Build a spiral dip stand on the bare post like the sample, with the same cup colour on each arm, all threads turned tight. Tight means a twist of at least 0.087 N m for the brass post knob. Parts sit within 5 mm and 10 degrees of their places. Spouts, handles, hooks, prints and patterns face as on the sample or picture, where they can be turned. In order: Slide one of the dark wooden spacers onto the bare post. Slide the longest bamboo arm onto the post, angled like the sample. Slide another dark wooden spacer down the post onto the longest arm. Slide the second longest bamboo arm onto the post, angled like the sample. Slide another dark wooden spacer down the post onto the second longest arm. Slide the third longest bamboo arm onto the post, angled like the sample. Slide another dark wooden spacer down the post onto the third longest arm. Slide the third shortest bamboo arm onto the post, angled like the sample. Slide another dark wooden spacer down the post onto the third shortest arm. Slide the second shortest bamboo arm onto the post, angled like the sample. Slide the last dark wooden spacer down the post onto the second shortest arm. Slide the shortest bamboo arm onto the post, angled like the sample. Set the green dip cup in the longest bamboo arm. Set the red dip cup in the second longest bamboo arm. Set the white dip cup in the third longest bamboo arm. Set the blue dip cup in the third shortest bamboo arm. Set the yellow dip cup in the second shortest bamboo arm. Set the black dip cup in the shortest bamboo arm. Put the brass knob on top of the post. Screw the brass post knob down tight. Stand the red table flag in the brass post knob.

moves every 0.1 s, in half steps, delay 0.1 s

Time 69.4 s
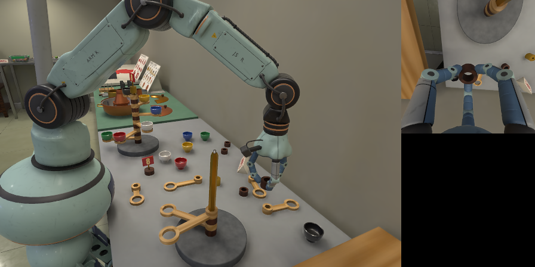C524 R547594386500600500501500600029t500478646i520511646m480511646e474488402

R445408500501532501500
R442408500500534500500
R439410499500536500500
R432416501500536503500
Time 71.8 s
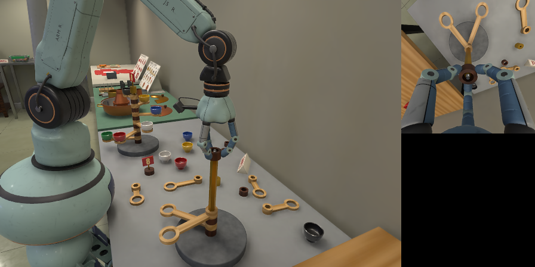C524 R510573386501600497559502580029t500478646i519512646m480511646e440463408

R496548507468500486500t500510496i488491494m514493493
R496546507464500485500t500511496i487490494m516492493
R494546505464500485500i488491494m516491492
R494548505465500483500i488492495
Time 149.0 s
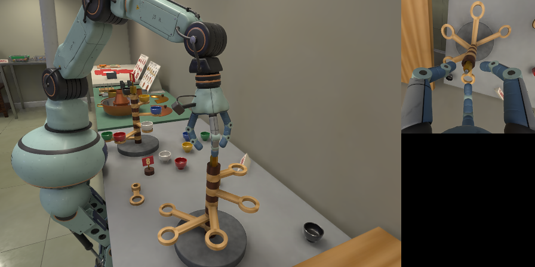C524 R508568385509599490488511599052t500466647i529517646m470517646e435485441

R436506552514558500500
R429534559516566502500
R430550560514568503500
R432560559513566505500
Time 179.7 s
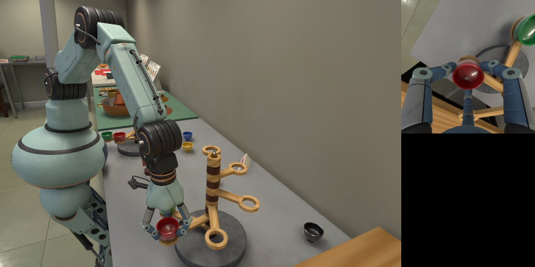C524 R481617366503600499578498563050t500467646i529516646m473516646e435502420

R500508500
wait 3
Rt500505498i494496498m505497498
Rt500501500i499500500m501500500
Rt500498500i502501500m498501500
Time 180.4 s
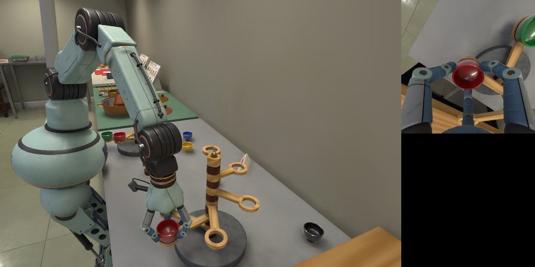C524 R481619366503600499578498563050t500466646i530516646m472516646e435503419

R500498500t500496500i503502500m496502500
R500484500t500490500i509505500m490506500
R499468501t500490500
R494452511500494500500t500493500
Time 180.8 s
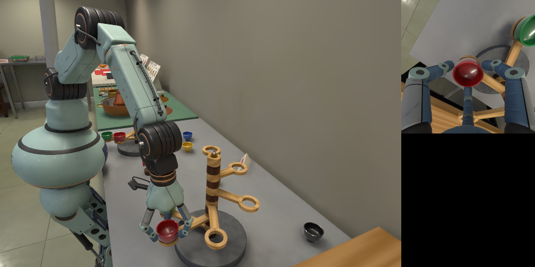C524 R481617366503600498578498563064t500459646i535520646m466519646e435502420

R488446525500488500500i502502500
R476450547501478501500
R465460568500468503500
R461468581500464503500
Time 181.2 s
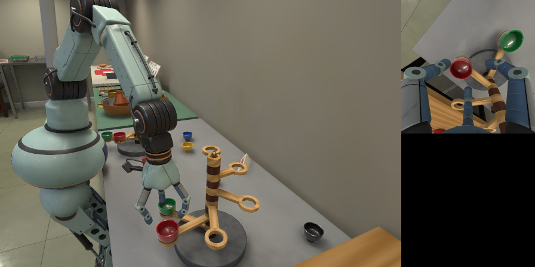C524 R477606374503600499569499572073t500455646i539522646m462522646e432492425

R458474584501464504500
R458476584501462504500
R458478584500462503500
R459478582501464501500
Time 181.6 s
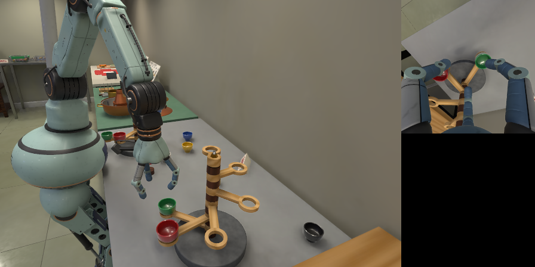C524 R468600392502600499546500589073t500455646i539523646m462522646e426479437

R459478579503464503500
R461480572501466501500
R467484561501470501500
R477488543501480501500
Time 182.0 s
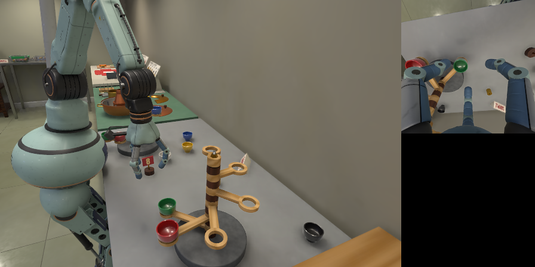C524 R459596408501600499522500598073t500455646i539523646m462522646e418470449

R486494526501488501500
R495498513
hold
hold
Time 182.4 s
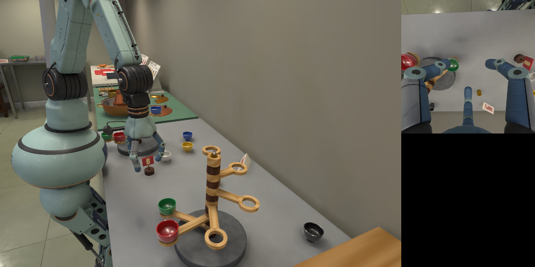C524 R457595413501600500514500599073t500455646i539523646m462522646e415467453

hold
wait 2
B500498500
B500494500
B500490500
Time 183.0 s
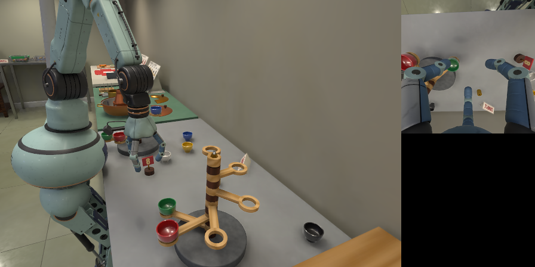C524 R457595413501600500514500599073t500455646i539523646m462522646e415467453

B499486500
B499482500
B499478500
B499475499
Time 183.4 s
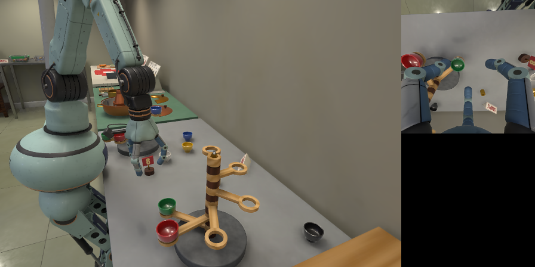C524 R460595407501600500514500599073t500455646i539523646m462522646e418467447

B499472499
B499469500
B499467500
B498466500
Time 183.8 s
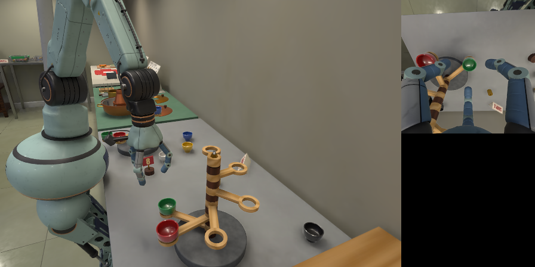C524 R465595395501600500514500599073t500455646i539523646m462522646e422467436

B498464499
B498462499
B499462500
B499461500
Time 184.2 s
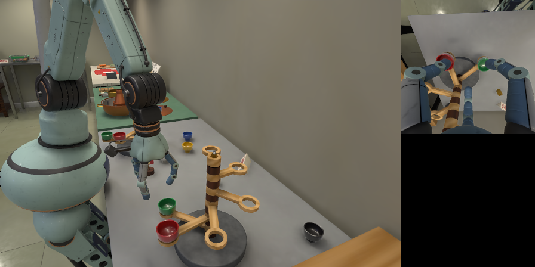C524 R470595380501600500515500599073t500455646i539523646m462522646e428467422

B499461500
B498463499
B498464499
B499465499
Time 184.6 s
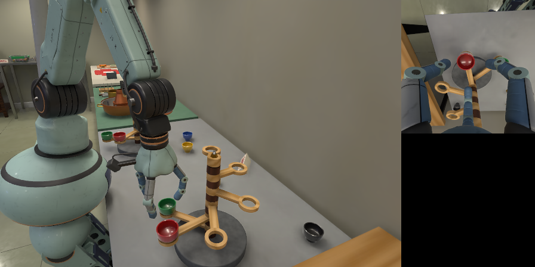C524 R477595365500600500515500599073t500455646i539523646m462522646e435467407

B499467500
B499470500
B499473500
B499476500
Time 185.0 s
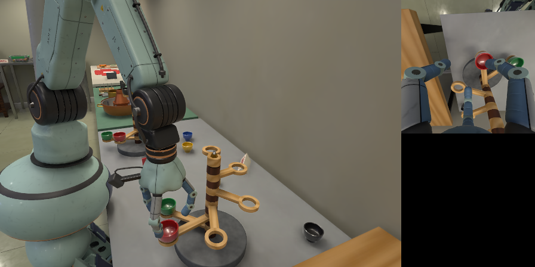C524 R482595352500600500515500599073t500455646i539523646m462522646e440467393

B499479500
B499483500
B499486500
B500490500
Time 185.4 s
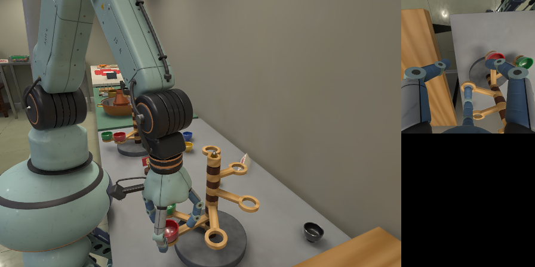C524 R486595344500600500515500599073t500455646i539523646m462522646e444467385

B500495499
hold
hold
hold
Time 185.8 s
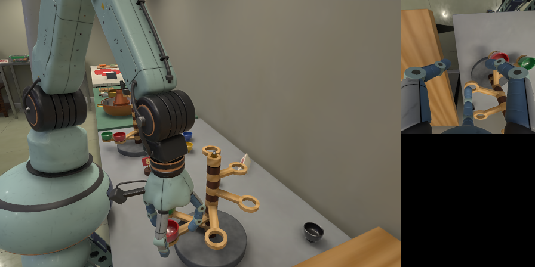C524 R486595342500600500515500599073t500455646i539523646m462522646e445467382

hold
R498502516500498500500
R496506539500494500500
R492510570499490501500
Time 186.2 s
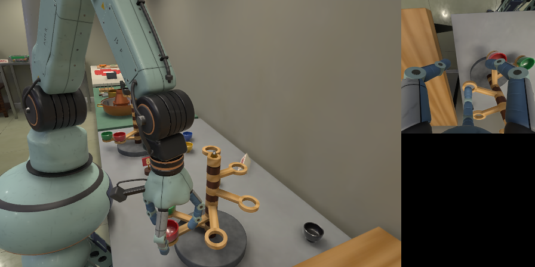C524 R486595345501600500514500599073t500455646i539523646m462522646e445467383

R490512594499484501500
R487514609500480500500
R485516613501476501500
R485516613501472501500
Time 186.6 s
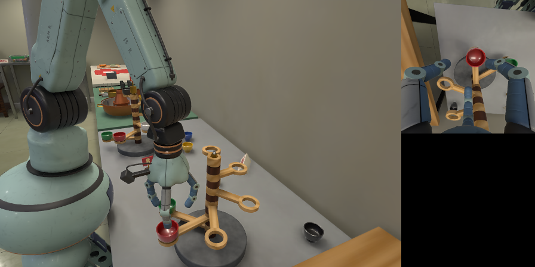C524 R483598365500600499501501600073t500455646i539523646m462522646e443464391

R487516611501470501500
R485516610501466501500
R484516611500464500500
R487516609503462500500
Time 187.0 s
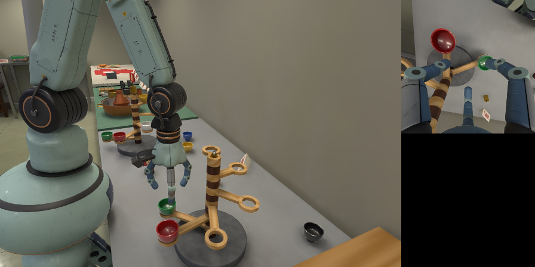C524 R480601389499600498477502597073t500455646i539523646m462522646e441463401

R487514606503462500500
R485514601501462501500
R486514599503460500500
R486516599504460502500
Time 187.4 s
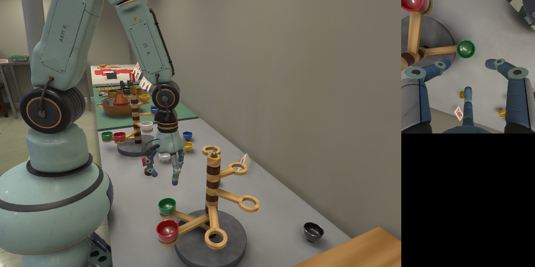C524 R477605411499600498451502587073t500455646i539523646m462522646e441463410

R486516599504462502500
R485516601504462502500
R485516604503460500500
R484518608503460500500
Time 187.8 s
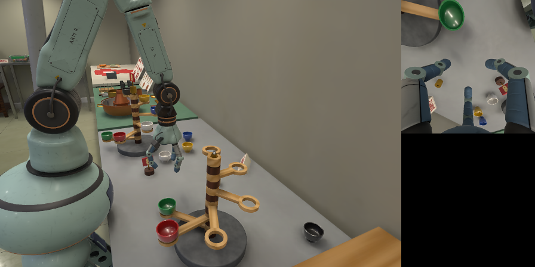C524 R473608432499600499428500569073t500455646i539523646m462522646e443465419

R482518610504462502500
R482518613504464502500
R482520613501466501500
R481520611501468501500
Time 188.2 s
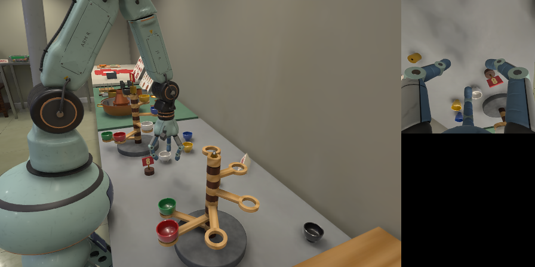C524 R470611453499600500413499549073t500455646i539523646m462522646e445469431

R481522614503472500500
R479524613503474500500
R479526613503476500500
R479528610503478500500
